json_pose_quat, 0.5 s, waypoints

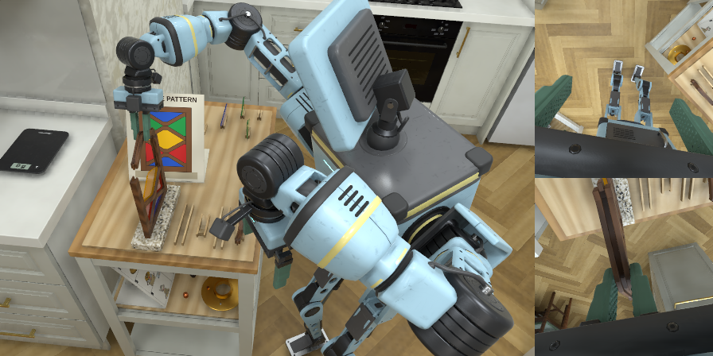R 497 -385 1221, 16 28 -95, -86 51 0, 15. L 402 140 1324, 1 -1 -100, 0 -100 1, 110. Base. Camera 599 499 1919, -34 -62 -71, -90 44 4
{"right": {"position": [0.497, -0.385, 1.221], "rotation": [0.141, -0.487, 0.858, 0.081], "gripper": 0.015}, "left": {"position": [0.402, 0.140, 1.324], "rotation": [0.003, 1.000, 0.001, 0.004], "gripper": 0.110}, "base": [0.000, 0.000, 0.000]}

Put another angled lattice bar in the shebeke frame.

{"right": {"position": [0.500, -0.398, 1.188], "rotation": [0.150, -0.486, 0.857, 0.083], "gripper": 0.000}, "left": {"position": [0.402, 0.141, 1.324]}}
